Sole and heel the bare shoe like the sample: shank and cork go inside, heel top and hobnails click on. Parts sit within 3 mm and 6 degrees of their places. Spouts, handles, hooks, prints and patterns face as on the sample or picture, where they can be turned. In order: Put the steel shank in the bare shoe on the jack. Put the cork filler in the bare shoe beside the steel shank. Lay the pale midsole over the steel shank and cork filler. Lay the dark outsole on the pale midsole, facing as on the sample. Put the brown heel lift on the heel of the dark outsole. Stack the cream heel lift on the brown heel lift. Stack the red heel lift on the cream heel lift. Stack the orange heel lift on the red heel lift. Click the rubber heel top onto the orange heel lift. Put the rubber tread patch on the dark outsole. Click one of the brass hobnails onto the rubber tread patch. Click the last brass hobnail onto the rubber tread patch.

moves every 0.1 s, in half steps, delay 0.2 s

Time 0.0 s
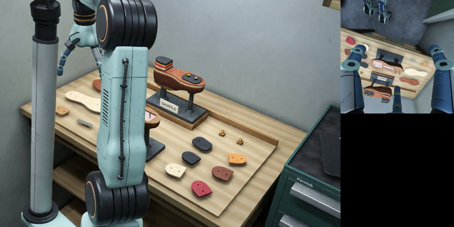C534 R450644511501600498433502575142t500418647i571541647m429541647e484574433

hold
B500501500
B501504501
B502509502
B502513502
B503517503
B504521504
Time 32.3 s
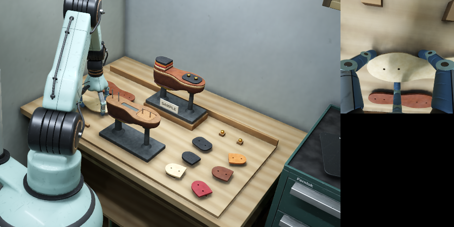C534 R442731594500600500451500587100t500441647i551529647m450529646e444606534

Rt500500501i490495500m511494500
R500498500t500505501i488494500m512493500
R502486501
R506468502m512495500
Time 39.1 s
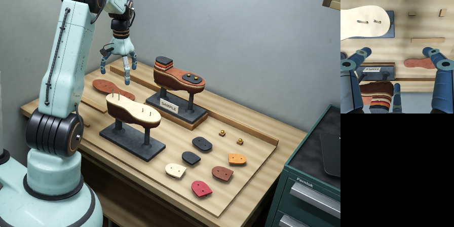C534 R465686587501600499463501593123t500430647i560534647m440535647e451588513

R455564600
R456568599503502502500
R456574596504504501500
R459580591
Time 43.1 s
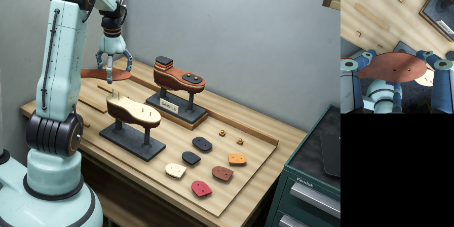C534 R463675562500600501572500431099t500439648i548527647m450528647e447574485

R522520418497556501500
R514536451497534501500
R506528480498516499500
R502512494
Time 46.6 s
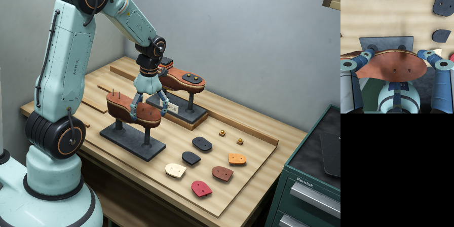C534 R494694537498600503536503407106t500435647i552529647m448530647e454575484

hold
Rt500502500i502501500m499501500
Ri502502500
Rt500503500
hold
R501496498t500507500i496498500m505497500
R508474496t500501500i491495500m510494500
R520454489i491495500m510494500
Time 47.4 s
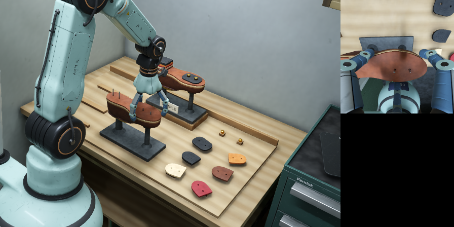C534 R494694537498600503536503407109t500436647i554531647m446531647e454575484

R551460472t500499500i496498500m503498500
R583478458t500512500i490494499m510494499
R603500450t500505500i497498500m503498500
R605518446500496500500t500509500i499499500m502499500
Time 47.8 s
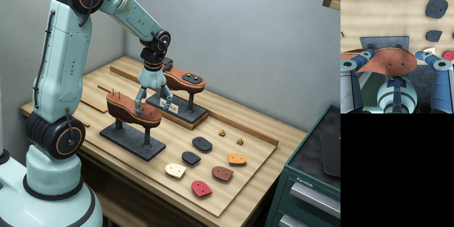C534 R499687534498600503537504407095t500438647i546527647m455526647e452574481

R604532445498472499500t500515498i481489496m519490496
R602540447497446498500t500503500i500500499m499501500
R596546452498424499500t500501500i501500500m498501500
R587548455499412497500t500497500i510506501m490505501
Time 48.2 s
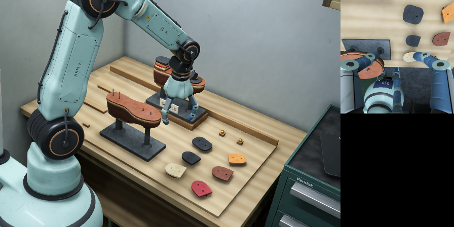C534 R524691521497600502549504413067t500453646i534520646m466520645e467579485

R580548458499408497500i505503501
R573550461499408497500t500501500
R569556463499406497500
R567560466501408496500
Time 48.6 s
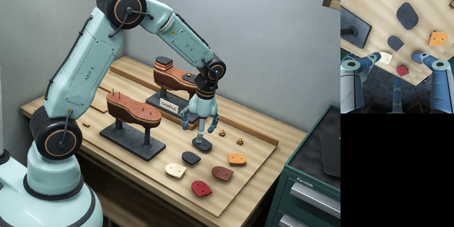C534 R543701512497600500592503461079t500451646i541524647m459523646e482587488

R564572467502410497500
R558582469501416498500
R539576478501440498500
R521562490501464498500
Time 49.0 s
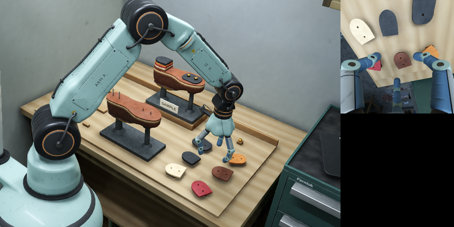C534 R558715504499600500596501528080t500452647i542524647m459524646e497598488

R508534496499482497500
hold
hold
hold
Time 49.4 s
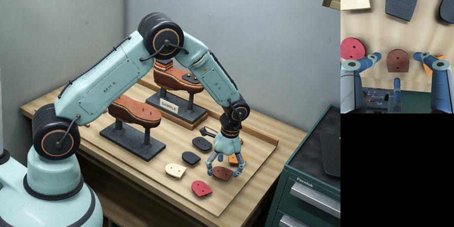C534 R562726502500600500586500550080t500452647i542524647m459524646e502603488

hold
R502510501t500512500i490494500m510494501
R504520501500502500500
R504516501t500512500i490494500m511494500
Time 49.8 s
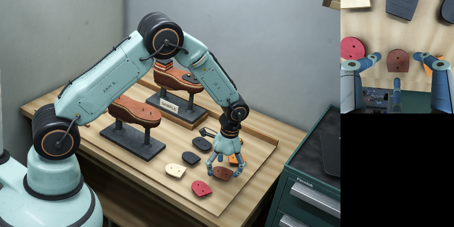C534 R562727502500600500587500550076t500454647i540523647m460523646e502604489

Rt500512500i489494500m511494500
Rt500503500m505498500
Rt500503499i496498499m504498499
Rt500505498i493496497m507496497
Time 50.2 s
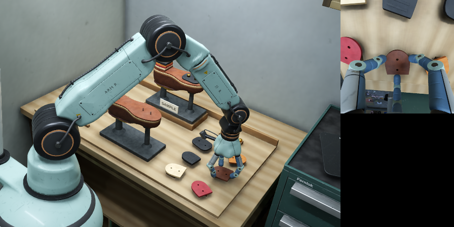C534 R563729502500600500587500549055t500465648i531518648m469518648e503605489

hold
Rt500507498i492495497m508495497
R498502499t500505499i493496498m507496498
R498492499t500505499i493496498m508496498
R497476501
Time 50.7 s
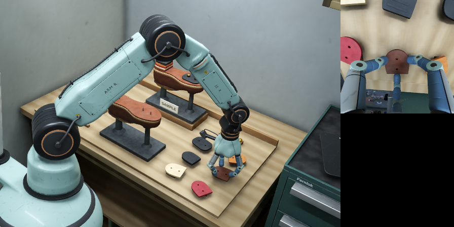C534 R563728502500600500587500549048t500469646i528516646m472516646e503605489

R488448506
R475422515
R453410526500502500500
R433408537500504500500
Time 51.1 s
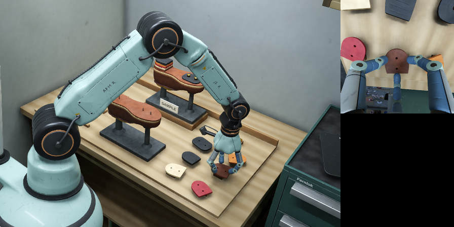C534 R561720503500600500587500549047t500468646i528517646m473515646e497598488

R418416545
R410424550499504502500
R403430552
R399436554501504503500
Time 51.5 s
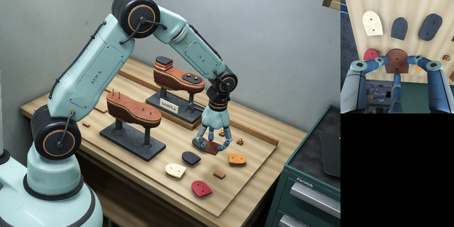C534 R546701511501600500588499548047t500468646i528517646m473515646e478585487

R398442556502506501500
R398446556
R397452558501504503500
R393456560501506503500
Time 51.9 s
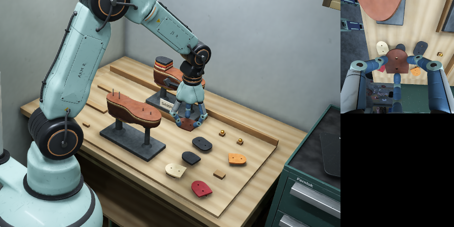C534 R524688523501600500590499544047t500468646i528517646m473515646e460577484

R392462562
R393466560500504500500
R390474560
R393484560501502503500
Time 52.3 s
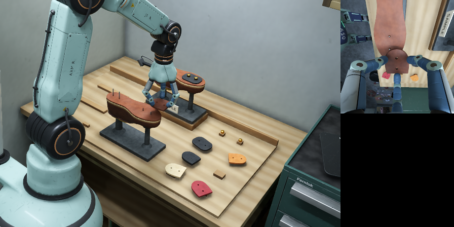C534 R501679535501600500591499542047t500468646i528517646m473515646e449573478

R415504549
R443520533501502503500
R470518518
hold
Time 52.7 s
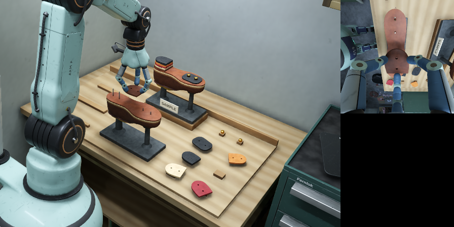C534 R480677546501600499592500540047t500468646i528517646m473515646e447573478

R500502500502500501500
hold
R496500502
R479500517
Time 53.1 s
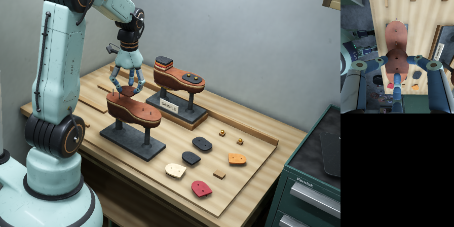C534 R478679548500600500592500539047t500468646i528517646m473515646e447573479

R460500530502502501500
R451506536
R453510533499502502500
R471512521
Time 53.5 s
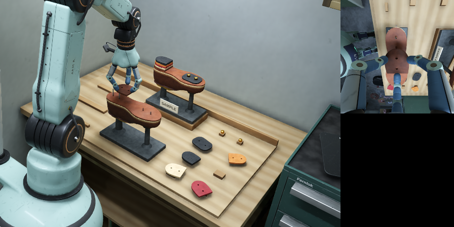C534 R473679551500600500592500539047t500468646i528517646m473515646e447573480

R488516511
R496516502502500501500
R500516500
R500520500
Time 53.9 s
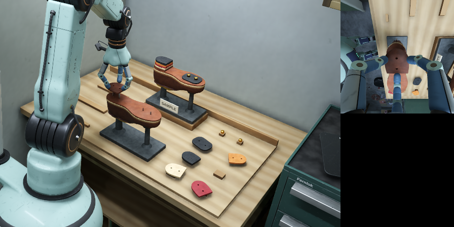C534 R466682556499600499592501538047t500468646i528517646m473515646e448574485

R500526500
R500530500
R500528500
R500516500
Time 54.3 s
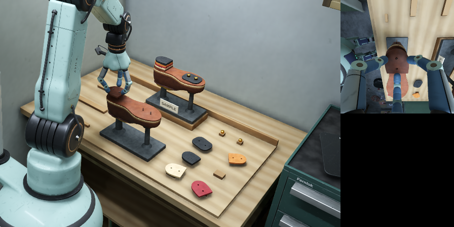C534 R466686556499600500592501538047t500468646i528517646m473515646e448575486

hold
hold
R500500500
Rt500500499i498498499m501499499
Rt500491501i507504501m492505501
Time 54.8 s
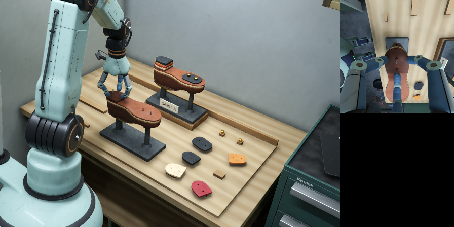C534 R466690556499600500592501538047t500468646i528517646m473515646e449576489

Rt500484501i514508501m485509501
Rt500485501i514508501
hold
hold
hold
